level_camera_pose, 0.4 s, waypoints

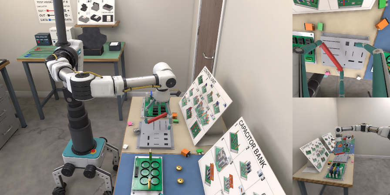R 70 710 957, 0 100 7, -47 6 -88, 136, tips 0 -80 200, 54 31 202, -68 42 200. Base. Camera 799, -1 51 86, 100 2 0
R517677489500600507453506412136t500500500i500500500m500500500 B500500500

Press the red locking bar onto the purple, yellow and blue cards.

R517667496501596527417516447125t500509501i503502500m509486502
